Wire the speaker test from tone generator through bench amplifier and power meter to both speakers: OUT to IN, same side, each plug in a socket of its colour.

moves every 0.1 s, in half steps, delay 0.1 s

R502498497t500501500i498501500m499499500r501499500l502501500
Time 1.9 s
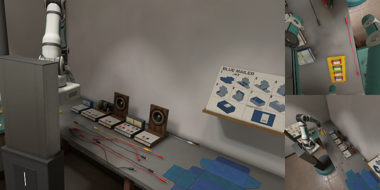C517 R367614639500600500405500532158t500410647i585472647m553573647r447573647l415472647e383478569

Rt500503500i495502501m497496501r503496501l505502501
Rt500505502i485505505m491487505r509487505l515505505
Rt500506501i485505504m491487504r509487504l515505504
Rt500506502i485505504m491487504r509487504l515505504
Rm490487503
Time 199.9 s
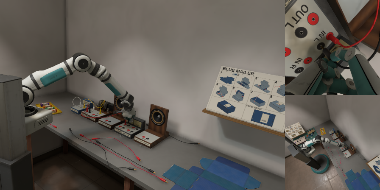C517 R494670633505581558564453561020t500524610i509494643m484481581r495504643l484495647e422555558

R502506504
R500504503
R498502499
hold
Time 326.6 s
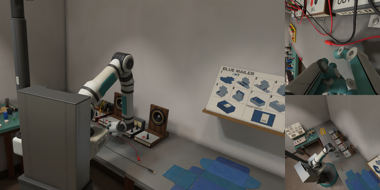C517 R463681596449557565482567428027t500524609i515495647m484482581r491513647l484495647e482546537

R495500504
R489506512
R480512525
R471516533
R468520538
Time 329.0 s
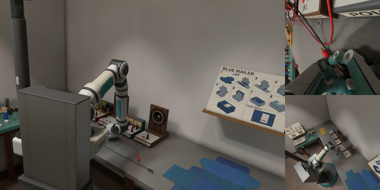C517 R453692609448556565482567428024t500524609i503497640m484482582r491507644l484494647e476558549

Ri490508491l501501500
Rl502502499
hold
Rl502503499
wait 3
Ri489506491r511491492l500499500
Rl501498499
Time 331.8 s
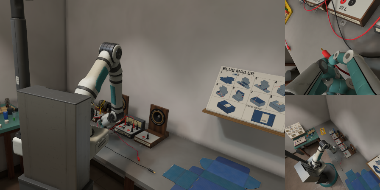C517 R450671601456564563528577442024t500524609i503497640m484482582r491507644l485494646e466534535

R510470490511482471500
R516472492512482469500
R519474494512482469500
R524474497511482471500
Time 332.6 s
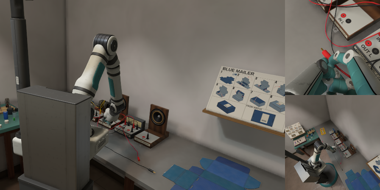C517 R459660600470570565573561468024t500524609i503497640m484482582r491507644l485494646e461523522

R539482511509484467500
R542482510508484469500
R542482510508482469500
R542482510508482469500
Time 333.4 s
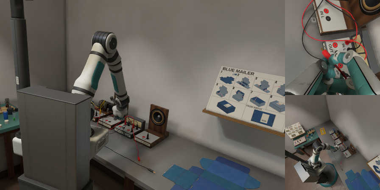C517 R477654605488573567598520496024t500524609i503497640m484482582r491507644l485494646e461520517

R543482511504484466500
R542484510503484468500
R537488510500482468500
R535494510500480468500
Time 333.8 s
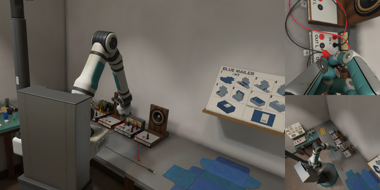C517 R486651608497573568599495509024t500524609i503497640m484482581r491507644l485494646e462520516

R530504509500480468500
R526512509498480469500
R519520508497478470500
R513530507495478472500
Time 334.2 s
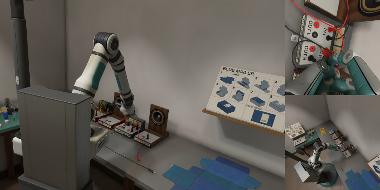C517 R493653611504574567592470527024t500524609i503497640m484482582r491507644l485494646e464522519

R505538506494476471500
R501542506493476473500
R499544504493476475500
R502540504495478477500
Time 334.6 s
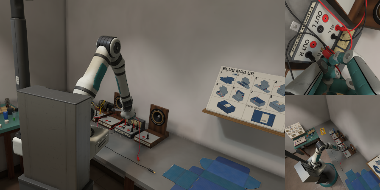C517 R494661612507576564580457542024t500524609i503497640m484482582r491507644l485494646e465526524

R503530502496482482500
R500520500497488488500
hold
hold
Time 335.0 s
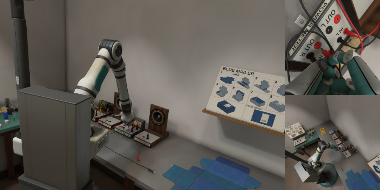C517 R494668613509577563569450552024t500524609i503497640m484482581r491507644l485494646e467530529

hold
hold
R498508499493498500500
R498516499487498501500
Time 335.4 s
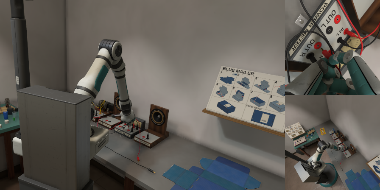C517 R494668613509579561568450554024t500524609i503497640m484482582r491507644l485494646e467530530

R502514501490498500500
R504510501
R506506502
R506506502
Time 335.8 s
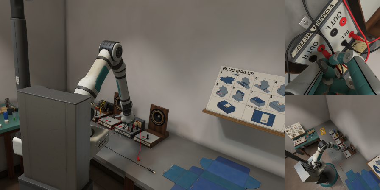C517 R494671614508581558568453557024t500524610i503497640m484481581r491507644l485494646e467532532

R503506500
R500504497
hold
hold
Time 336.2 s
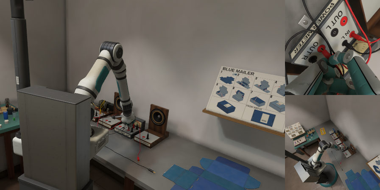C517 R495672614508581558568453557024t500524609i503497640m484482582r491508644l485494646e468533532

hold
R500504497
R500506497
R500510497l499501501
R501516496
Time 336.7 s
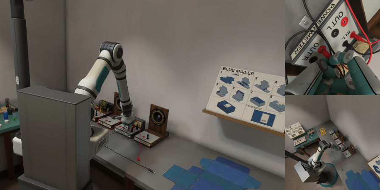C517 R494673614508581558568453556024t500524610i504498640m484481581r491508644l485494646e468533533

R501518496l498502502
R500518493l500501501
R500524490r510489491l501500500
R500528490i487502491
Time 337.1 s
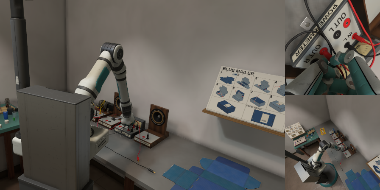C517 R494675614508581558568452556024t500524609i504500640m484482582r492510645l483496648e468534534

R501532491
R501530491l500500499
R500532493
R502532494
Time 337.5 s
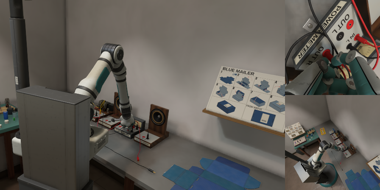C517 R494677613509580559567451556026t500524610i506503639m484481581r494514645l485495647e469536535

R502532494
hold
hold
R501526498
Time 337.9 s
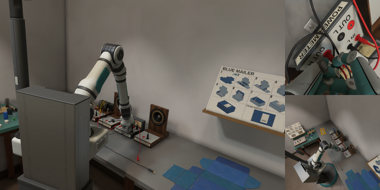C517 R494677612509580560567451556026t500524609i507504639m484482582r495515645l485495647e469536535

R503522500
R503514502
R504506505
R504502505
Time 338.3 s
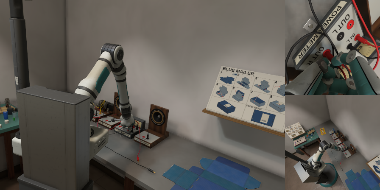C517 R494676613508581559567452556025t500524609i505500639m484482581r493511644l485495647e469535535

R502498504
R502498501i488504492r510489492
R500498500r511491492
R501498498
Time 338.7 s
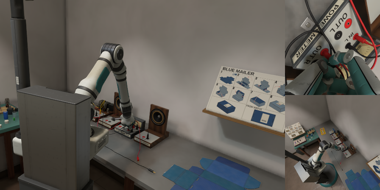C517 R494675614508581558568453557024t500524609i503498640m484482582r491509644l484495647e469535534

Rl501500500
Ri488506491
hold
Ri506498503r498504500
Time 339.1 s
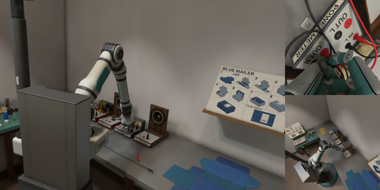C517 R494675614508581558568453557024t500524609i503498640m484482582r491509644l484495647e469535534

Ri506498501r496505500
Rr496505500
Ri506498501r495505500
Ri508498502r497503500
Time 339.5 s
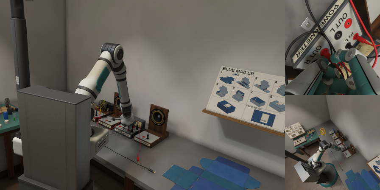C517 R494675614508581558568453557027t500524609i509496641m484482582r489513643l485495647e469535534

Ri508498503r499501500
Rl500500499
Ri503499501
hold
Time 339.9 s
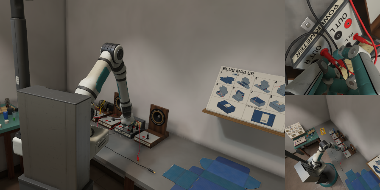C517 R494675614508581558568453557028t500524609i516494644m484482582r489514643l485495646e468535534

hold
R500494490l500500501
R498488479500500503500
R492478460501500506500i499500501r500499501
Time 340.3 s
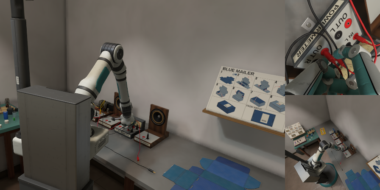C517 R494675613508581558568453557028t500524610i516494644m484481581r489514643l484495646e468534534

R487468442502498511500i499501502r501498502
R484464432503494517500r502497501
R484466432504490522500i499501502r502499502
R486468433501490526500
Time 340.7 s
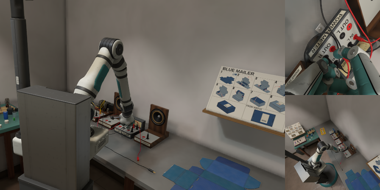C517 R491667599496580560571460558027t500524609i516494646m484482582r490513645l484495647e469526523

R492472433496490529500
R499474433493488530500
R510480434489488529500
R522484435483488527500
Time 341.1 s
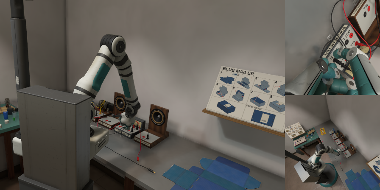C517 R490662585475580555573478565027t500524610i515494647m484481581r490513646l484495647e473523514

R531488436474488523500
R536492440470486518500
R538496446466484513500
R538500454464484506500
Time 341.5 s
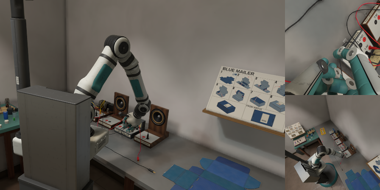C517 R495660573460584538568499573026t500524609i515495647m484482582r490513646l484495647e477523511

R535502461463484500500
R532504466464484496500
R527506473465484494500
R523510477464484492500
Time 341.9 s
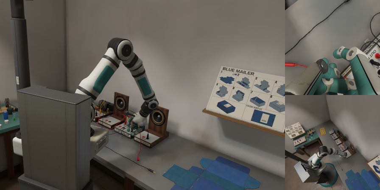C517 R503661563458590506559522578027t500524609i515495647m484482581r490513646l484495647e481527514

R518512481467482488500
R516514484468482487500
R515516486468484487500
R514518488467484484500
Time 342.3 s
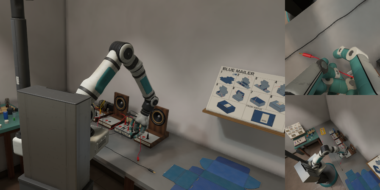C517 R507664559465592481552535578026t500524609i515495647m484482582r490513646l484495647e482530520

R510520490467484484500
R509524491470484483500
R507526493471484482500
R506526495472482480500
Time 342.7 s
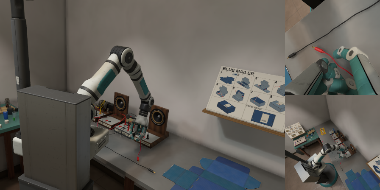C517 R510670556482587454548549573027t500524609i515495647m484482581r490513646l484495647e481539531

R506526495471482479500
R506528495474482479500
R506526495476482478500
R505524493478484479500
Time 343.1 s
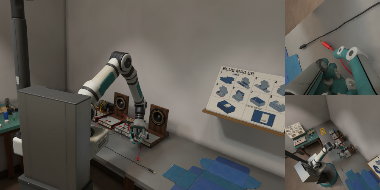C517 R512676555502577436546556569027t500524609i515495647m484482582r490513646l484495647e479547541

R503518495483486483500
R502512497488490489500
hold
hold
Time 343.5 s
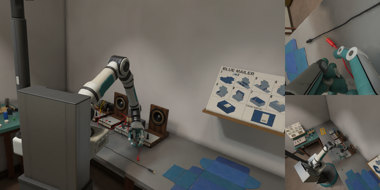C517 R513679554513570430547558567027t500524609i515495647m484482582r490513646l484495647e477552545

hold
R503506490497500498500
R503516478492498497500
R507528466485498497500
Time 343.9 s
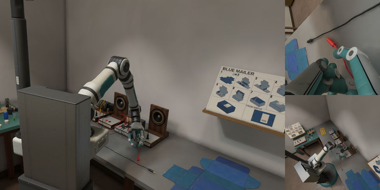C517 R513680552515568428547559565027t500524610i515495647m484481581r490513646l484495647e477554546

R510534458482496497500
R509538460483496496500
R506536467488498496500
R503532478491498499500
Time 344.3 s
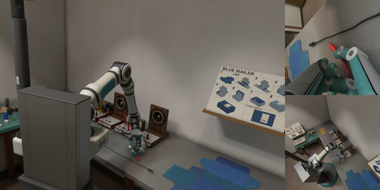C517 R515687545518559421547565559027t500524609i515495647m484482582r490513646l484495647e480561549

R502526487
R500518493
R501510496
Ri503503501r501503502
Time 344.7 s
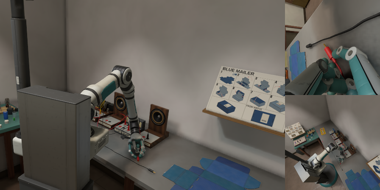C517 R516692543519557420547567558026t500524610i513492646m484481581r489510645l484495647e481566551

R501504496i506506502r503507503
R501504496i508509502r504510504
Ri510508503r504513504
Ri511508503r503515504
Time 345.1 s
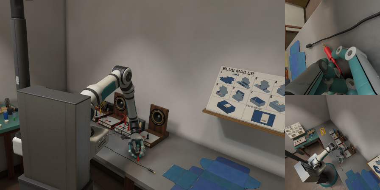C517 R516692543519556420547567558025t500524609i513493646m484482582r490510646l484495647e481567551

Ri512508503r501517504
hold
hold
hold
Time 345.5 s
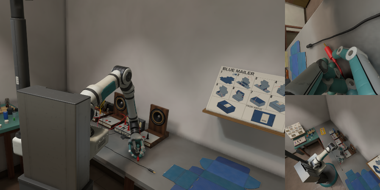C517 R516691542519556419547567557026t500524609i514494646m484482581r490511646l484495647e481567551

hold
hold
hold
hold
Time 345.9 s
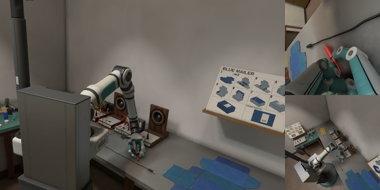C517 R516691542519556419547567557026t500524609i514494646m484482582r490511646l484495647e481567551

Ri490505495r508491495
Ri488506492r509490492
hold
Ri497503498r505498497
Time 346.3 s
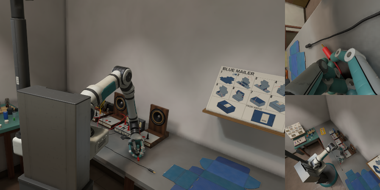C517 R516692543519557420547567558022t500524609i508495642m484482581r493505643l484495647e481567551

Ri497504498r506498497
Rr506497497
hold
hold
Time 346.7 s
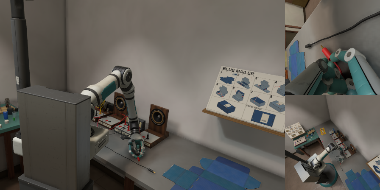C517 R516692542519557420547567558021t500524609i508495643m484482582r494506643l484495647e481567551

hold
Ri491505496r507493495
Ri489507491r510491491
hold
hold
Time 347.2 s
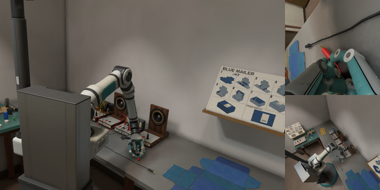C517 R516692542519557420547567558021t500524609i507495643m484482581r494505642l484495647e481567551

hold
Rr509492492
hold
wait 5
R498502499
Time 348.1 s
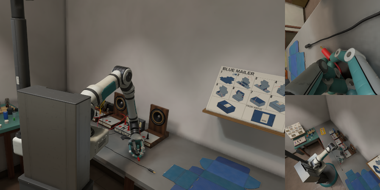C517 R516692542518557420547566558021t500524609i507495642m484482582r494505642l484495647e481567551

hold
hold
R500492497500502500500
R500480497502502501500
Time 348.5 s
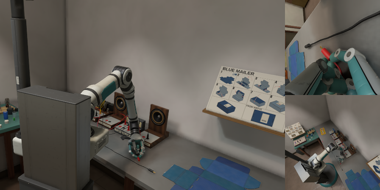C517 R516693542518557420547566558021t500524609i507495642m484482581r494505642l484495647e481567551

R501464498508506503500
R503450500514510508500
R503448500518514513500
R503452502520518517500
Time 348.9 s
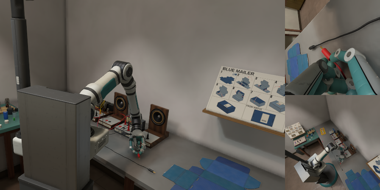C517 R516685543512563424548564560021t500524609i507495642m484482582r494505642l484495647e482559547

R502458504523522519500
R503462502525522520500
R503466502526520519500
R502468504529518518500
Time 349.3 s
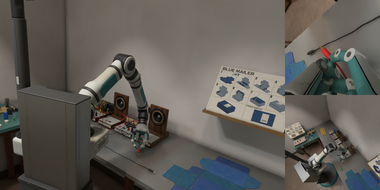C517 R516676544491576436549560564021t500524610i507495642m484481581r494505642l484495647e485548537

R502466504529518518500
R502468504530518517500
R502470504530518514500
R501470506530518514500
